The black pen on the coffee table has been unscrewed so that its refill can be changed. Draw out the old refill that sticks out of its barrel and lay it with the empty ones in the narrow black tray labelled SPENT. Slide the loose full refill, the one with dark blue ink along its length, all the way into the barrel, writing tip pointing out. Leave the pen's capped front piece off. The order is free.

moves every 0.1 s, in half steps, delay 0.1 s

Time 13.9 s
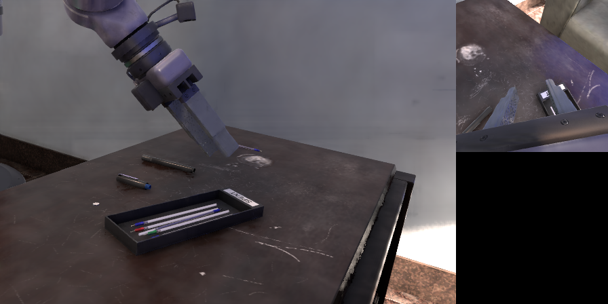C517 R504549408567574504537472411050e430426425

R508504583510532510500
R507504585510532510500
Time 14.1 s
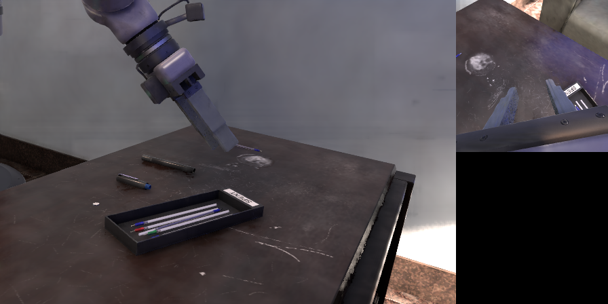C517 R504550415565576501529476408050e432425428

R507504585513532508500
R507504585513532508500
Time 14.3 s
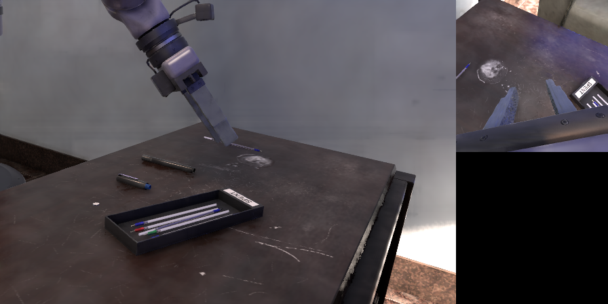C517 R505550424562578496518480404050e436422437

R508502583511530508500
R508504581511530508500
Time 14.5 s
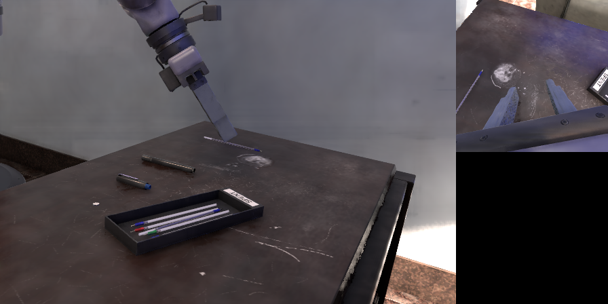C517 R506550436558581492504487401050e439421450

R507504576511530508500
R505502572511526508500
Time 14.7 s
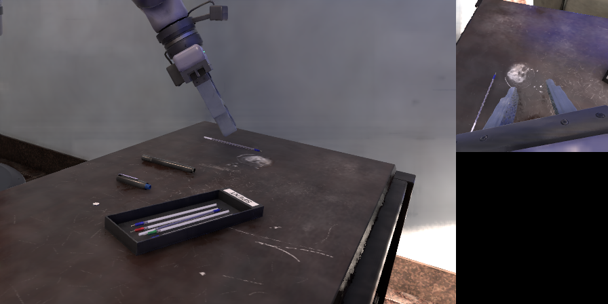C517 R507551442556582489496490401050e440420454

R507502564509524506500
R504502556507520505500
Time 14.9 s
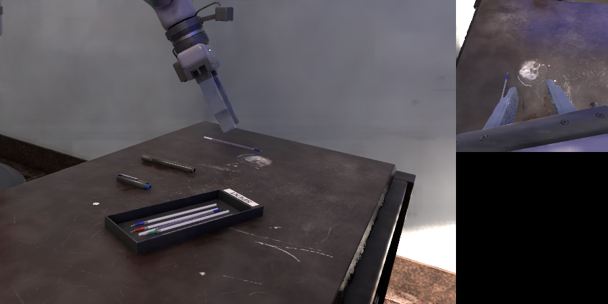C517 R508551452551585486484494402050e441420464

R503502549507518505500
R503502543507516505500
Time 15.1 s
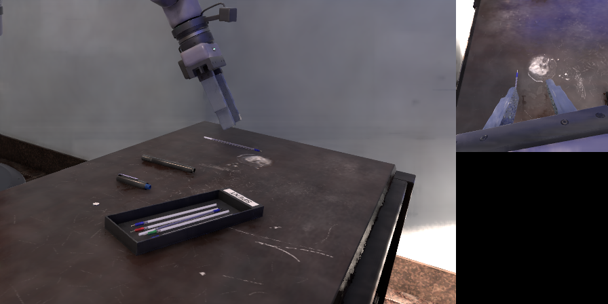C517 R508551458549586485476496403050e441421469

R503502539506516503500
R502502533506512503500
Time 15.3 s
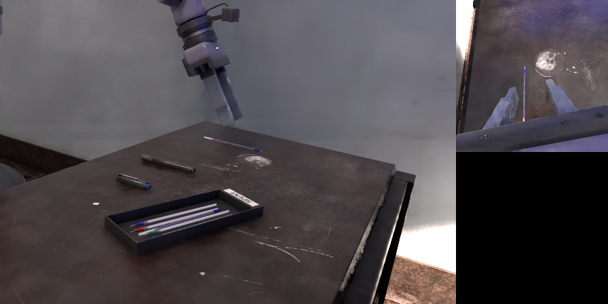C517 R508552463546587484471498404050e441421472

R502500525504510503500
R501500514
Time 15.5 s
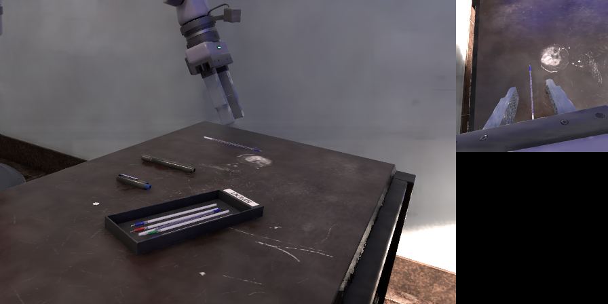C517 R509552465545588484467499406050e440422473

hold
hold
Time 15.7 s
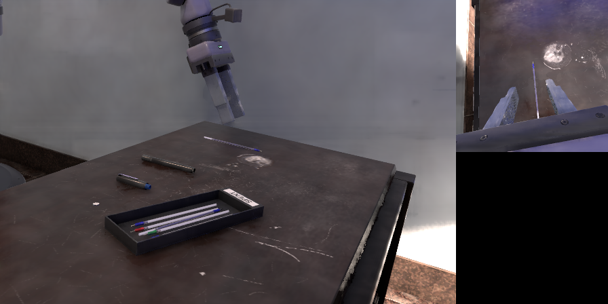C517 R509552467544588483465500406050e440422475

hold
R507506495500498498464
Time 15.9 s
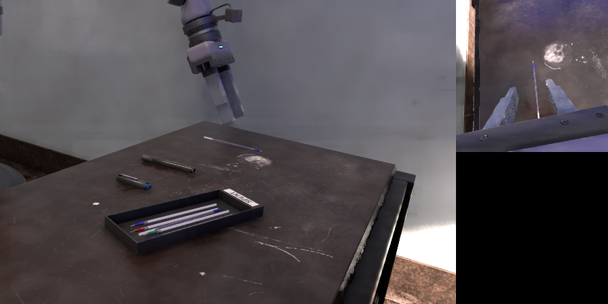C517 R509552467544588483465500406050e440422475

R516512491499498494500
R525518486496496487500
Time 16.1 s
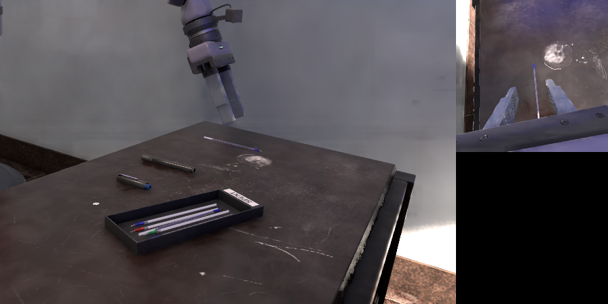C517 R510553467545588484466500406049e440424474

R534520482495494483500
R538526480493492481500
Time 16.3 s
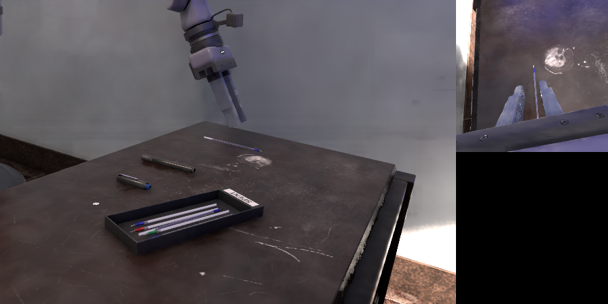C517 R512554465549586483467500406017e440426474

R538526482493492481500
R526526488496494487500
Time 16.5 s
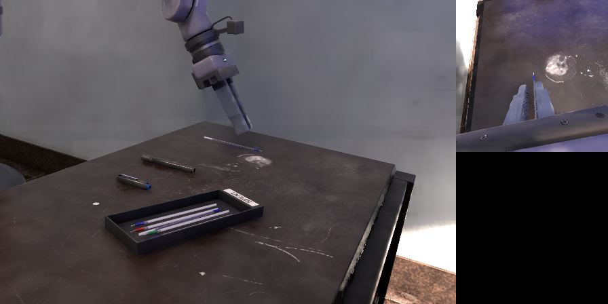C517 R516557463554582482469500405014e440431472

R513526494499498492500
R507520497
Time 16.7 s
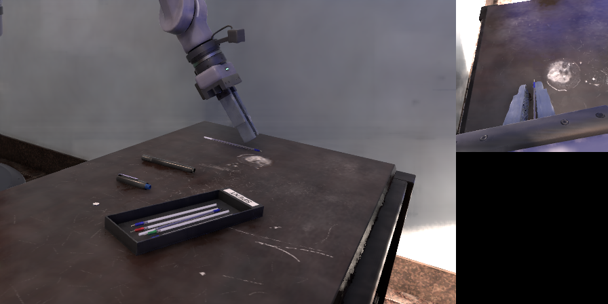C517 R519561462559579482472500404014e439439471

R502512498
hold
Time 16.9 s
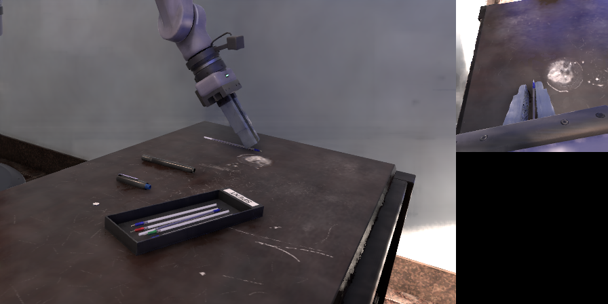C517 R519562461560578482471500404014e438441471

hold
hold
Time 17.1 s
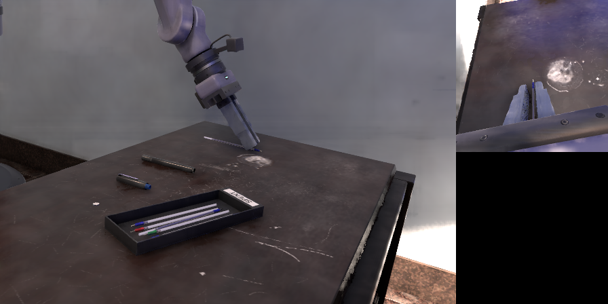C517 R519563461560578482471501404014e438441471

R502502500498498500497
hold
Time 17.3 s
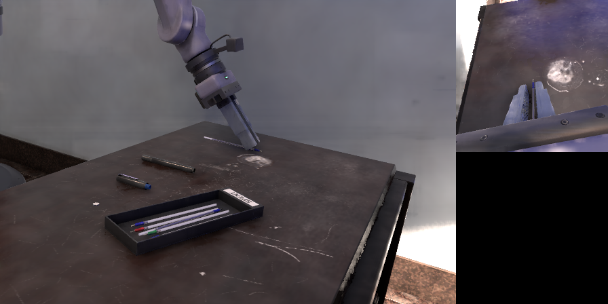C517 R519563461560578482472500404014e438441471

R502502500500500500496
R500502500500500500497
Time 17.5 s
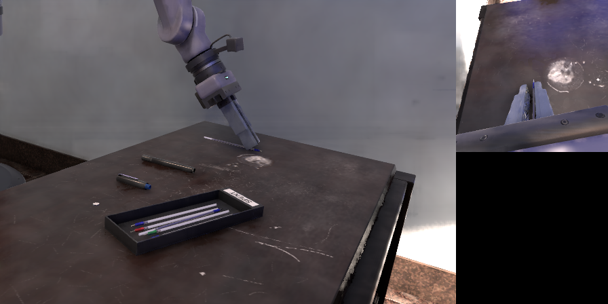C517 R519563461560578482472500404011e438441471

R500502500500500500500
R500502498500500500497
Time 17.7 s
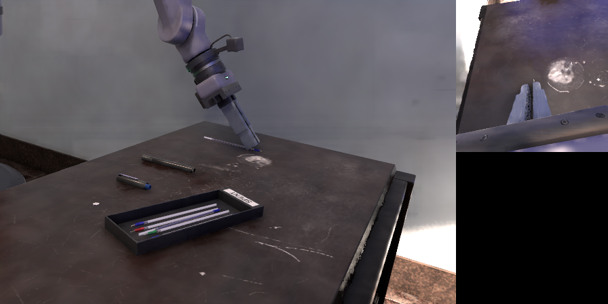C517 R519563462560578482472500404007e438441471

hold
hold
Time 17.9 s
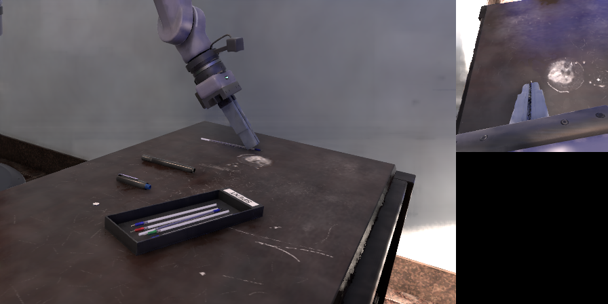C517 R519563461560578482472500404002e438441471

R498500500
R498498500499502496500
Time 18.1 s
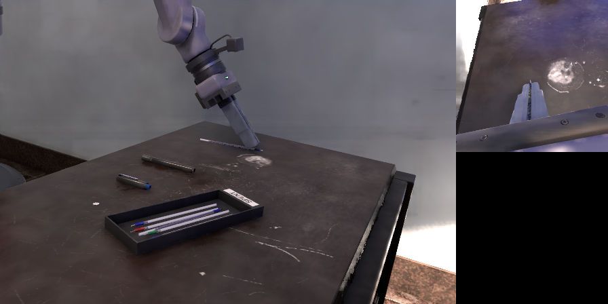C517 R519563461561578483472500404002e438441471

R498498500499502494500
R498498500499500494500
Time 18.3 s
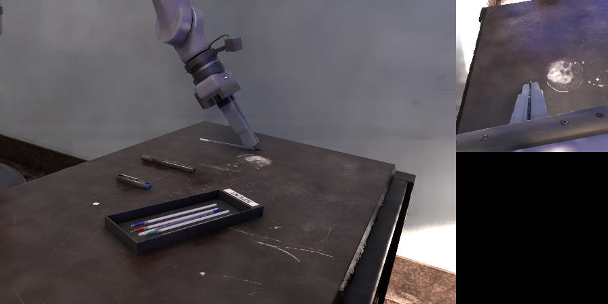C517 R519562461562576482472500404002e438441471

R500500500
hold
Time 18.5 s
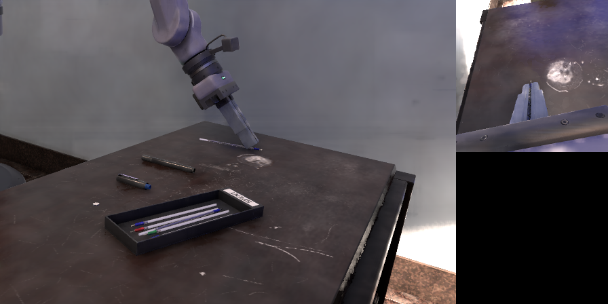C517 R519562461563575482472500404002e438441471

hold
hold
R498488500
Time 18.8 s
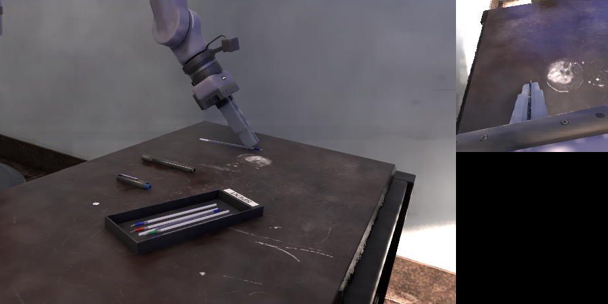C517 R519562461563575482472500404002e438441472

R497476495
R492466476500502500500
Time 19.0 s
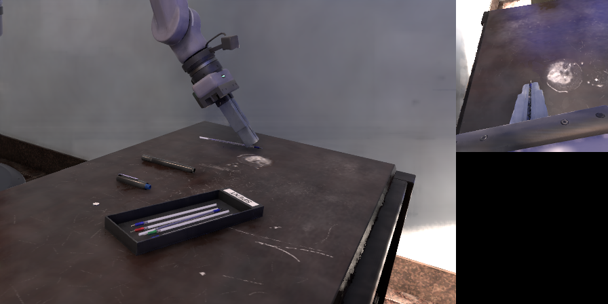C517 R519560461564575482472500404002e439438471

R484466452500504500500
R476480429500504500500
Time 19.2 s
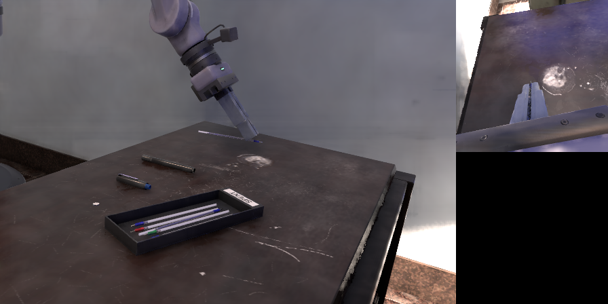C517 R517556456563575481470501404002e440433468

R471496414500506502500
R468502407500508502500
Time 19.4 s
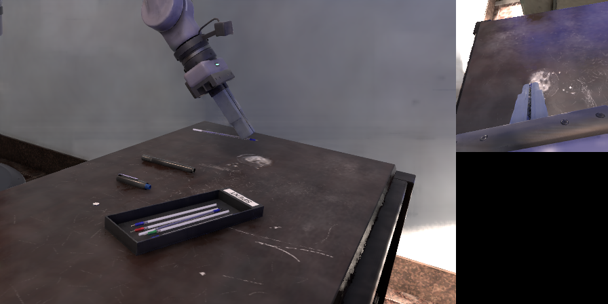C517 R515555449563575480469501405002e440431465

R466502407500508502500
R466504407500508502500
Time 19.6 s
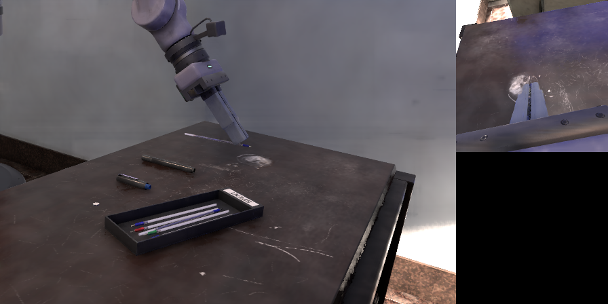C517 R510555437562576478466501406002e440430455

R467504409500508502500
R470502416500506500500
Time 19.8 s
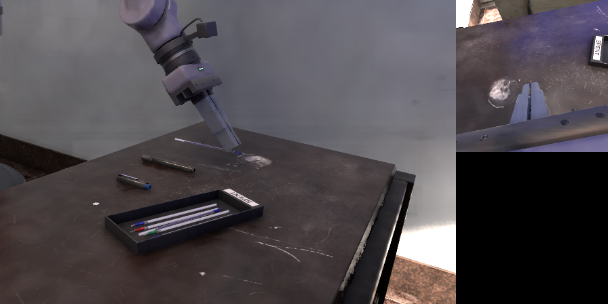C517 R507556427561576477463500407002e438429448

R475500424500506500500
R482502444
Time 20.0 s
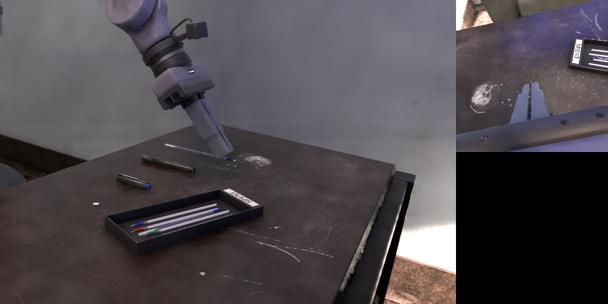C517 R504556418560576476462501408002e437429442

R488502465
R493500484498502500500
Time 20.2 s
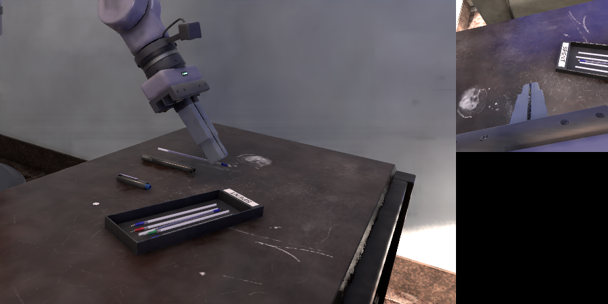C517 R503556415560576475461501408002e436429440

hold
R500500500
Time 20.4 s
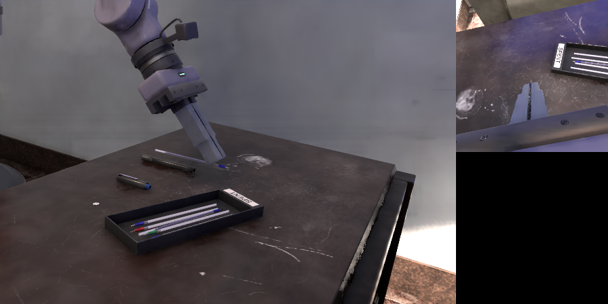C517 R502556414560576474461500408002e436429439

hold
R502500500
R515502497
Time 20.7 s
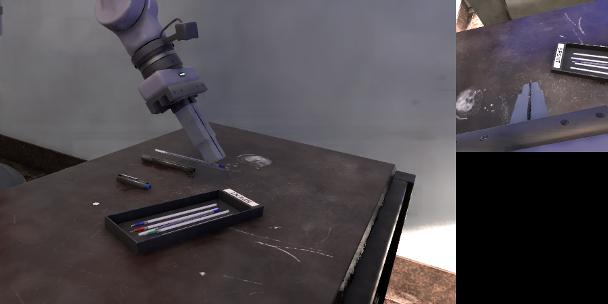C517 R502556414560576474461500408002e436429439

R530504491
R553506485
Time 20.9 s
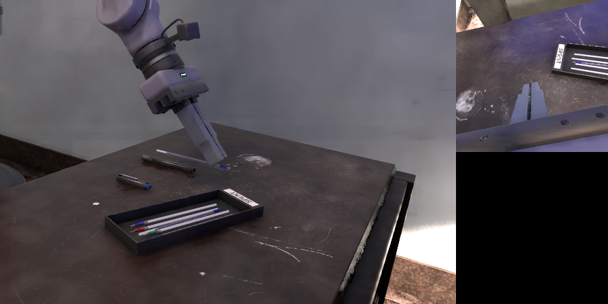C517 R503556413560576474460500408002e436430440

R573510478
R571516478
